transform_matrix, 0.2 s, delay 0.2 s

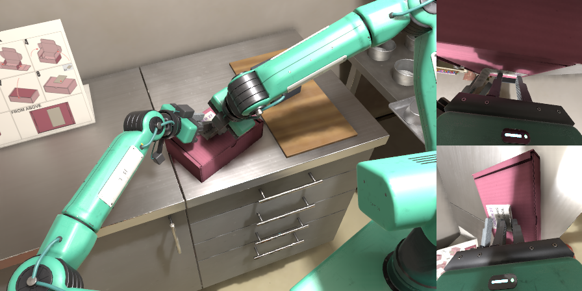R 582 -33 94, 49 4 -87, -87 -8 -49, 14. L 636 -22 81, 11 -83 -55, 99 11 4, 30. Base. Camera 48 333 786, 54 -36 -76, -60 -80 -4
right matrix: 0.093 -0.867 0.490 0.582 -0.996 -0.085 0.039 -0.033 0.008 -0.492 -0.871 0.094; gripper: 0.014
left matrix: -0.021 0.993 0.113 0.636 0.549 0.107 -0.829 -0.022 -0.836 0.044 -0.548 0.081; gripper: 0.030
base: 0.000 0.000 0.000

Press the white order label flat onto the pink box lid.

right matrix: 0.093 -0.869 0.486 0.570 -0.996 -0.085 0.040 -0.044 0.007 -0.488 -0.873 0.117; gripper: 0.030
left matrix: -0.019 0.993 0.113 0.636 0.564 0.104 -0.819 -0.022 -0.825 0.048 -0.562 0.073
